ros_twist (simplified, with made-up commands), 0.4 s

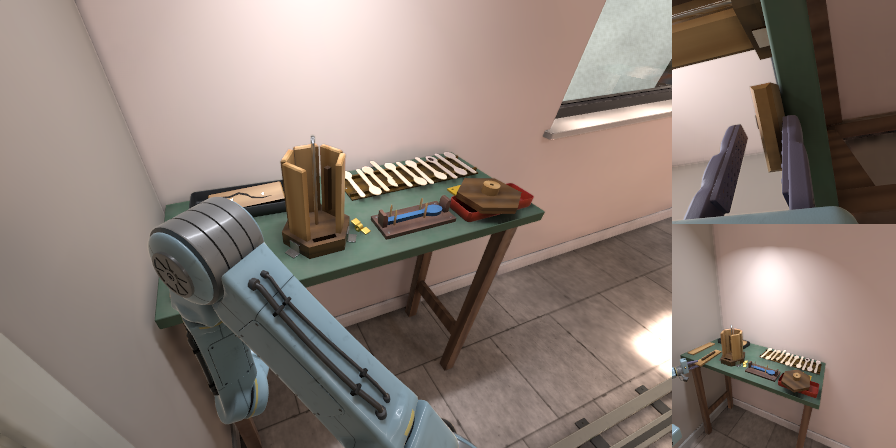R 485 143 1028, 91 -42 -1, 0 1 -100, 31. Base. Head -21 38. Camera 21 154 1594, 74 -28 -61, -35 -94 0

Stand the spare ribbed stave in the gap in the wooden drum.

twist: {linear: {x: 0.007, y: -0.004, z: 0.006}, angular: {x: 0.00, y: 0.00, z: 0.00}}
gripper: {position: 0.031}
cmd_vel: {linear: {x: 0.000, y: 0.000}, angular: {z: 0.000}}
head: {pan: 0.00, tilt: 0.00}
